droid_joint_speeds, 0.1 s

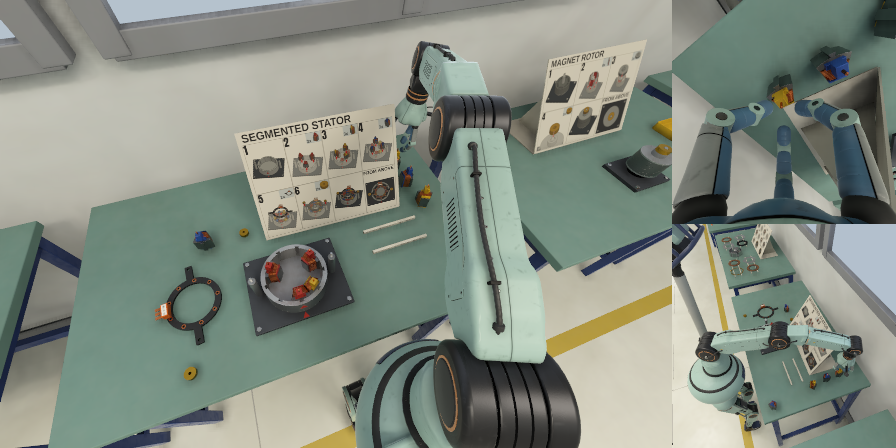R joints 22 64 37 8 77 -146, 646 -238 107, 1 12 -99, -52 85 9, 30, tips 0 -23 147, 20 11 147, -20 11 146. Torso joints 317. Base. Camera 36 187 698, 53 -18 -83, -32 -95 0

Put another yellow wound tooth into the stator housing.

[0.00, 0.04, 0.01, 0.00, -0.05, -0.01, 0.79, 0.000, 0.000, 0.000, 0.000, 0.000, 0.000, 0.000, 0.000, 0.000, 0.000, 0.000, 0.000, 0.00]
